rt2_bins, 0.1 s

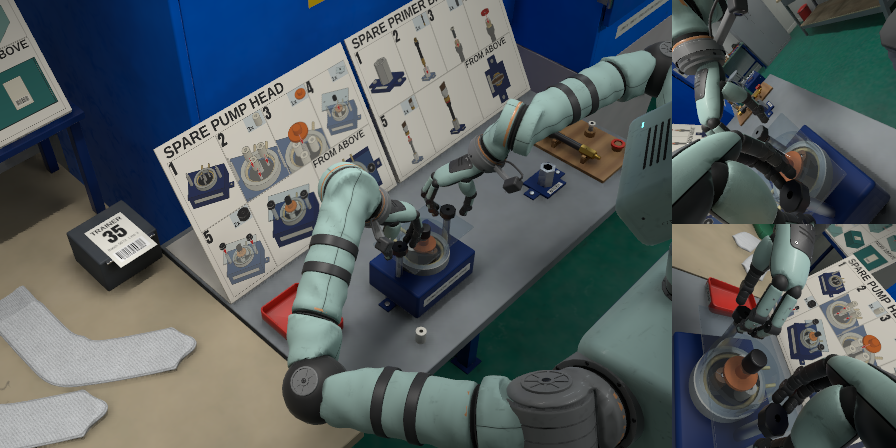R 477 -69 131, -2 -1 -100, 81 58 -2, 33, tips 12 16 104, 20 62 105, 5 62 105. L 478 54 131, 1 0 -100, 6 100 0, 34, tips 13 -16 105, 20 -63 106, 6 -62 105. Base. Camera -151 780 1160, 51 -48 -71, -70 -71 -3

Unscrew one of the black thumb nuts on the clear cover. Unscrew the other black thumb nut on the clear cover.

0 128 128 128 127 127 91 171 128 132 128 128 124 128 129 124 128 128 128 128 127 128 90 174 128 123 128 129 134 128 128 132 128 128 128 128
